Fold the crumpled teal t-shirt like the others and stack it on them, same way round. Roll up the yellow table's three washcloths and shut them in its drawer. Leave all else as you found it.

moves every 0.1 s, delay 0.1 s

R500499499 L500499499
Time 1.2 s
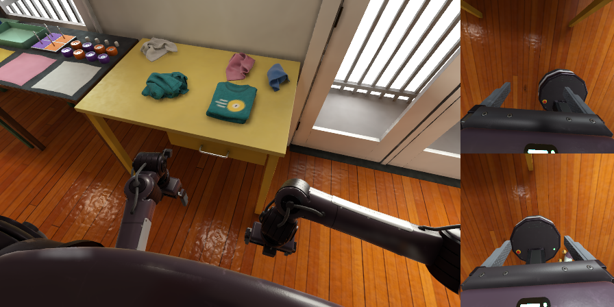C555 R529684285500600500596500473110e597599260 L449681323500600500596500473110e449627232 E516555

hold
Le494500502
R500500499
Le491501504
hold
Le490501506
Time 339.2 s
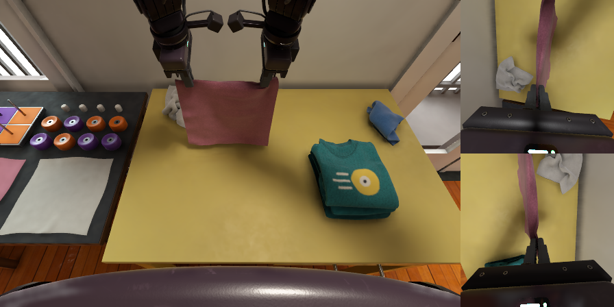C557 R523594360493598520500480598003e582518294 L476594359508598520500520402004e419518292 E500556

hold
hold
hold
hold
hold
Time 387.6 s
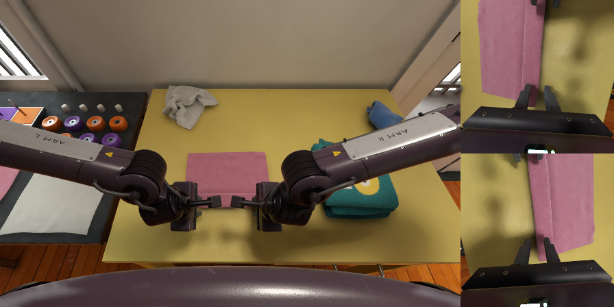C557 R520654302482591538501462592031e595554297 L479654301518591538500538408032e400556292 E500556

R500499497511500501500 L500499498511501500500e491514493
R499499499507500501500 L500499499507500500500
hold
R500500499
hold
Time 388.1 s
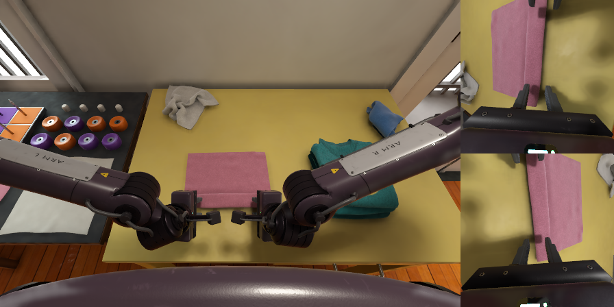C556 R519654302481585549500450587031e595556298 L480654301519585549500550413032e398560290 E500556

L500499499
hold
hold
R500499499 L500499498
hold
hold
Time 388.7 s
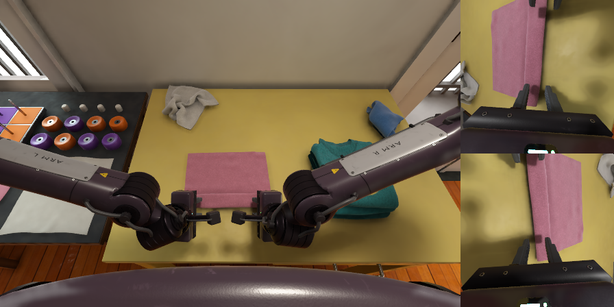C557 R520654301481585549500450587031e595556298 L479654301519585549500550413032e398560290 E500556

hold
R500502503497500499503 L501502503497500500503
R500504508493500499504 L501504507493499501504
R500504510491501499500 L500505509491499501500
R501504509491501499503 L500505507491500501503
R500505505492500499500 L500505504491500500500
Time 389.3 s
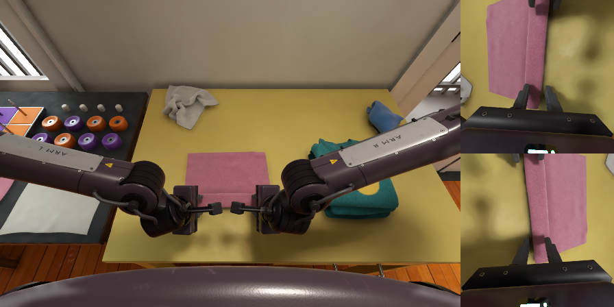C557 R520656304482589541500458591035e595555297 L479656304518589541500542409032e399560290 E500556

R500507502492500500497 L500506501492500500497
R500507500492500500500 L500507501492500500500
R500507500492500500492 L501507500492500500495
R500504500495500500500 L500504500495500500500
R500500500497500500493 L500500500497500500492
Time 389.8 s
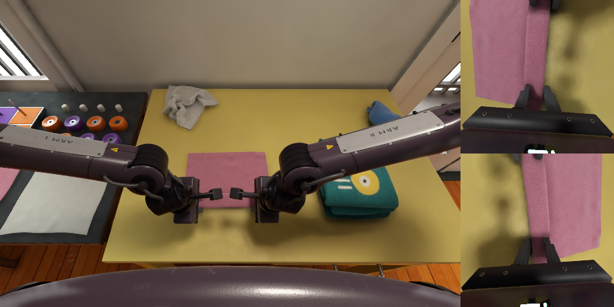C557 R519660306483595526500474596028e596555297 L480660305518595526500526403028e400559291 E500556

R501499499497500500500 L500498499498500500500
R501499500498500500496 L500499499498500500497
R500499500498500500500 L500499500498500500500
R500499500498500500492 L500499500497500500492
R500498500497500500500 L500499500496500500500
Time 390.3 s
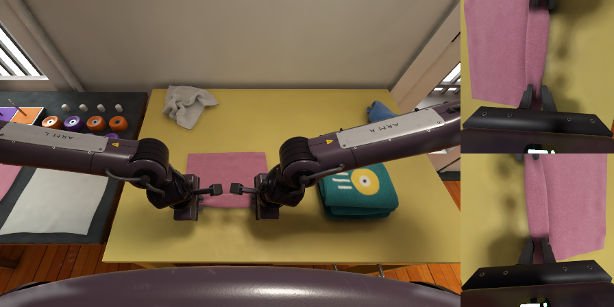C557 R520659306483596522500478598011e596554297 L480659306518596522500522402011e400559291 E500556

R500498500495500500497 L500499499495500501497
R500498500494500500500 L500498499495500501500
R500499499495500500500 L500498499495500500500
R500499499495500500500 L500498500495500500500
R500498499495500500500 L500498500495500500500
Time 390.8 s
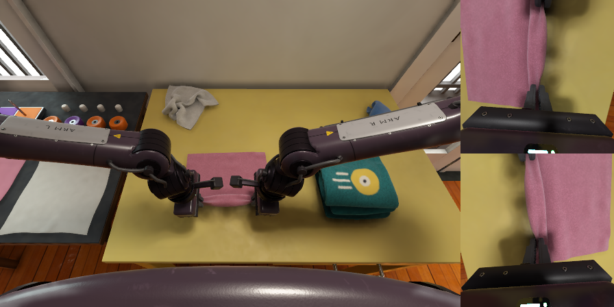C557 R519659307483598514500486599005e596553297 L479659306517598514500514401006e401558292 E500556

R500498499497500500500 L500499499497500500490
hold
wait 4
R500500499
R500501500 L500501500
hold
